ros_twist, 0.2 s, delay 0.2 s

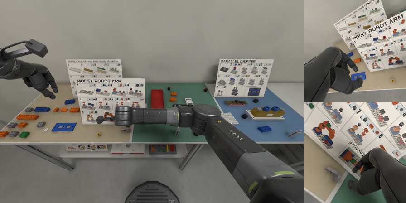R 427 142 940, 0 -1 -100, 99 17 0, 10, tips 15 29 125, 15 64 125, 6 44 75, -10 40 66, -21 39 60. L 371 360 1214, 0 0 -100, -94 -34 0, 9, tips 15 -30 124, 15 -64 125, 6 -44 74, -10 -40 66, -21 -39 59. Base. Head 0 45. Camera 74 4 1468, 71 0 -71, 0 -100 0

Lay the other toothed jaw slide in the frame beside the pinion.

right_twist: {linear: {x: 0.000, y: -0.001, z: -0.009}, angular: {x: 0.00, y: 0.00, z: 0.00}}
right_gripper: {position: 0.010}
right_thumb: {thumb_x: 0.000, thumb_y: 0.000, thumb_z: 0.000}
right_index: {index_x: 0.000, index_y: 0.000, index_z: 0.000}
right_middle: {middle_x: 0.000, middle_y: 0.000, middle_z: 0.000}
right_ring: {ring_x: 0.000, ring_y: 0.000, ring_z: 0.000}
right_little: {little_x: 0.000, little_y: 0.000, little_z: 0.000}
left_twist: {linear: {x: 0.000, y: -0.003, z: 0.001}, angular: {x: 0.00, y: 0.00, z: 0.00}}
left_gripper: {position: 0.009}
left_thumb: {thumb_x: 0.000, thumb_y: 0.000, thumb_z: 0.000}
left_index: {index_x: 0.000, index_y: 0.000, index_z: 0.000}
left_middle: {middle_x: 0.000, middle_y: 0.000, middle_z: 0.000}
left_ring: {ring_x: 0.000, ring_y: 0.000, ring_z: 0.000}
left_little: {little_x: 0.000, little_y: 0.000, little_z: 0.000}
cmd_vel: {linear: {x: 0.000, y: 0.000}, angular: {z: 0.00}}
head: {pan: 0.00, tilt: 0.00}
